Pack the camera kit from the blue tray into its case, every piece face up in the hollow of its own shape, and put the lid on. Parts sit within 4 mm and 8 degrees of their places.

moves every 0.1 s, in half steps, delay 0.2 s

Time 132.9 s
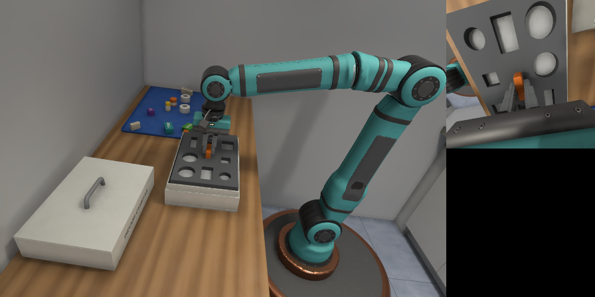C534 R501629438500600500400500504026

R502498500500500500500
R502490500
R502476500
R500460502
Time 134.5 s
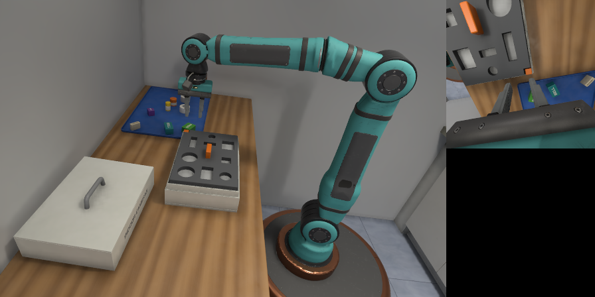C534 R482616479500600500400500500036

R441500638
R442498637502496500500
R441498637502496500500
R440498634502496500500
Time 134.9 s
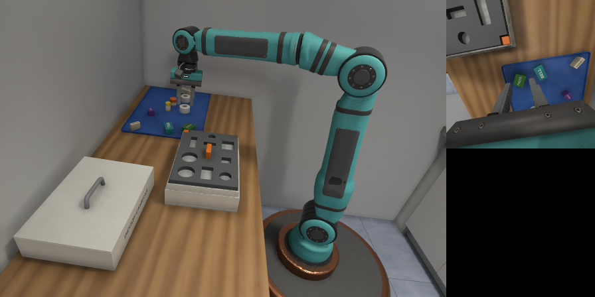C534 R472616502500600499400500497036

R440500634502496500500
R441504634502496500500
R442510636502496500500
R443522631500496502500
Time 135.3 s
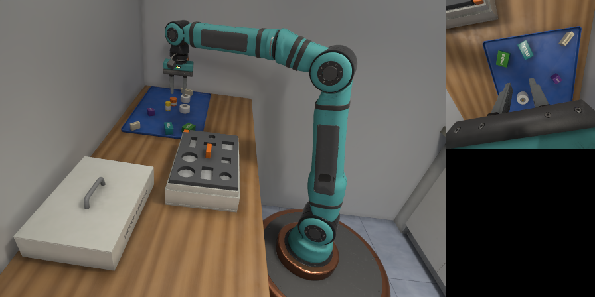C534 R462616524500600500400500495036

R445538625500496502500
R451558607502496500500
R462576580502496500500
R478578551
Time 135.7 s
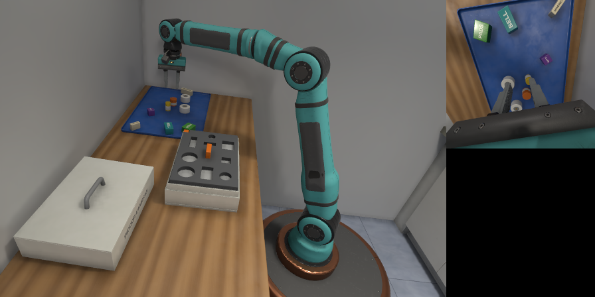C534 R453622545500600499400500493036

R490564523
R497540508
R500520500
hold
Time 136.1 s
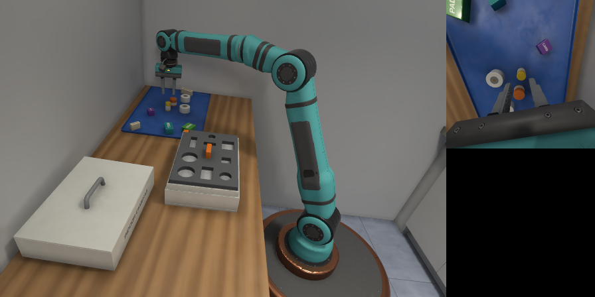C534 R450633552500600500400500491036

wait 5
R502496496
hold
hold
R500508496
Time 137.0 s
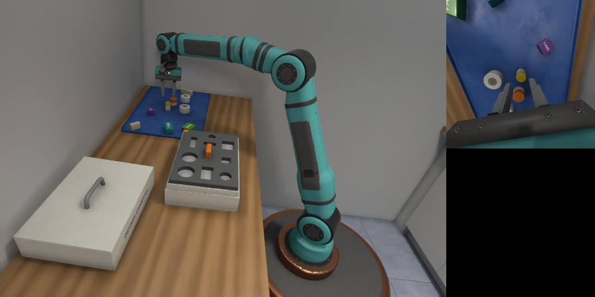C534 R450635552500600500400500491036

R498522496
R498532496
R500536498
R502534498
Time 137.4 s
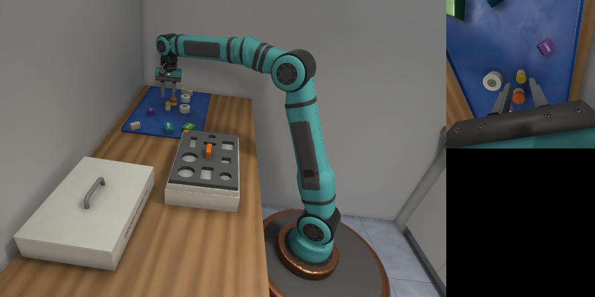C534 R449638552500600500400500491036

R502530498
R500526498
R500522498
hold
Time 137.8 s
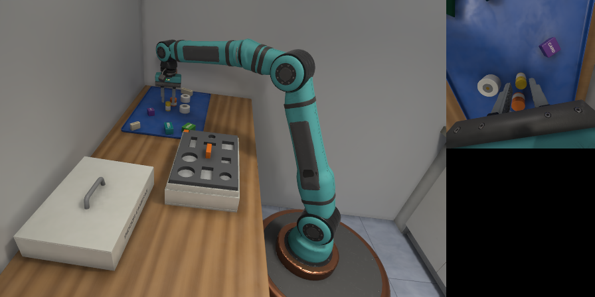C534 R449644552500600500400500491036

R502506498
hold
R502498498500500500483
hold
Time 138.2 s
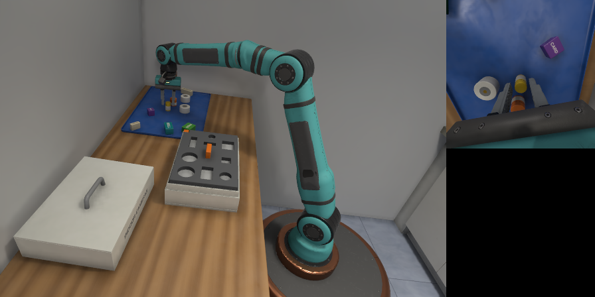C534 R450646552500600500400500491036

hold
R500496498
hold
R500496498500500500494
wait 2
R502484498
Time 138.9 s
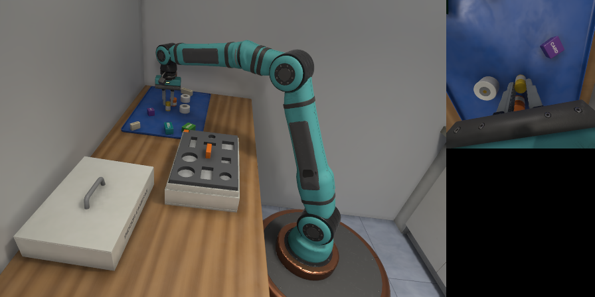C534 R449646552500600500400500491023

R502466496
R505436494
R507408491
R512384483500498500500
R519372471500496500500
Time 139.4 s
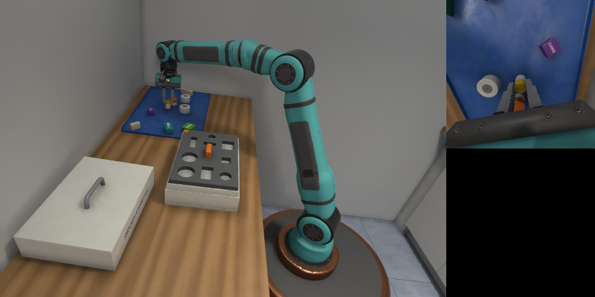C534 R450640551500600500400500491023

R528374452500494500500
R540382435500494500500
R553402415500494500500
R562422400500494500500
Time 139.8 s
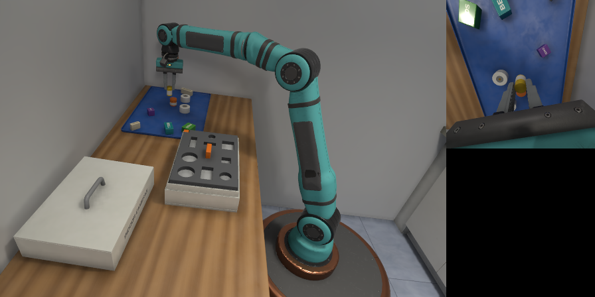C534 R453620547500600500401500489023

R570446390
R574466382500494500500
R577482379
R578492378500494500500
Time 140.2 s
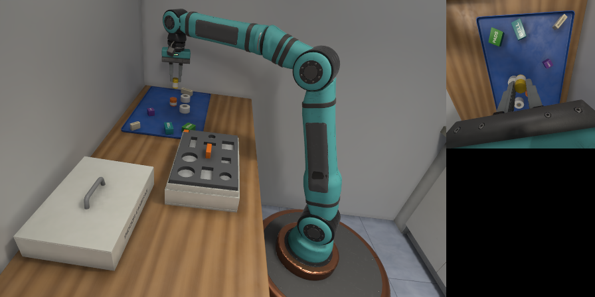C534 R463608531500600500401500486023

R577496378
R576498378500494500500
R577498379
R578498377498494500500
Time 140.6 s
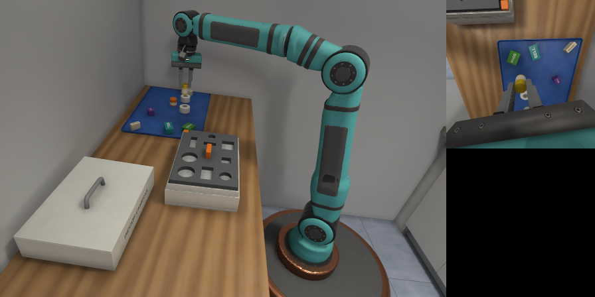C534 R475607511500600501401500483023

R579498378498494500500
R578500378498494500500
R577504379500494500500
R576508381
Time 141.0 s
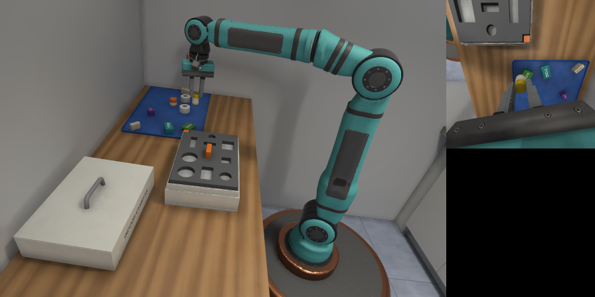C534 R488607491500600500402500480023

R568518394498496500500
R556528412498498500500
R538532443
R519532470
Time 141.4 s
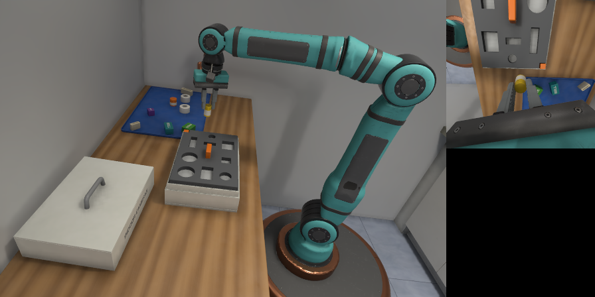C534 R500609472500600501403500478023

R509522488
hold
hold
hold
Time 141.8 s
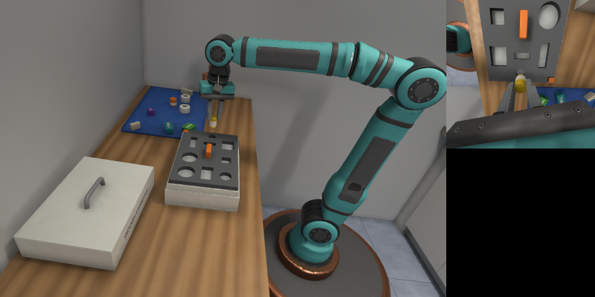C534 R503614466500600500403500478023

hold
hold
hold
R501498502
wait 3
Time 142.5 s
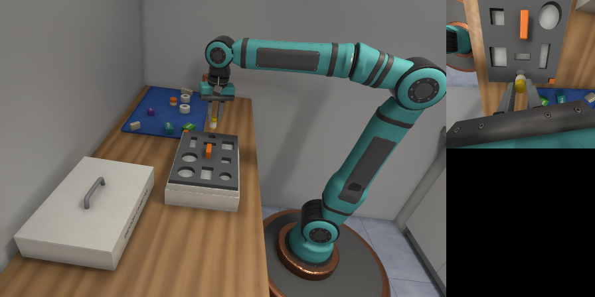C534 R503614467500600500403500478023

hold
R504510501
R504522499
R504540499
R502548499
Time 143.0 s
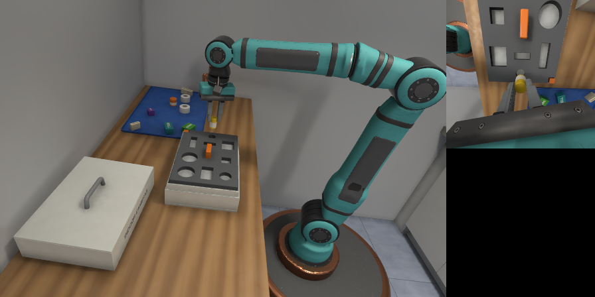C534 R503615467500600500403500477023

R502548500
R502540500
R502532500
R502526499
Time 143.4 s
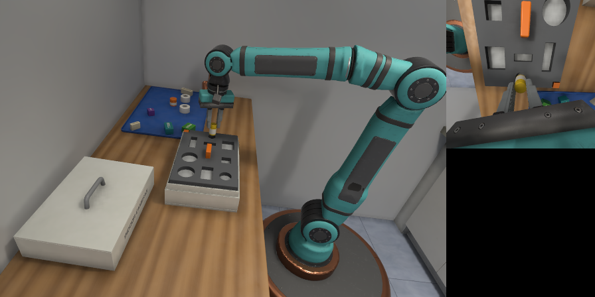C534 R503624467500600500403500477023

R502516500
hold
R502502500
hold
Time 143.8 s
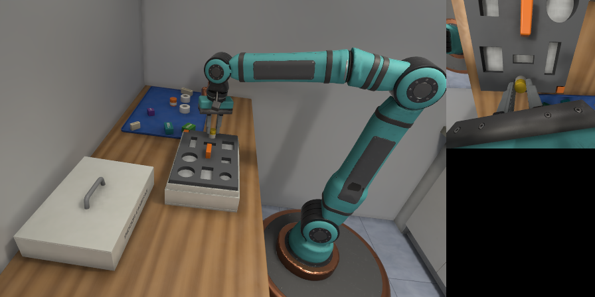C534 R503627467500600500403500477023

hold
R502500499500500500510
R502500499500500500506
hold
hold
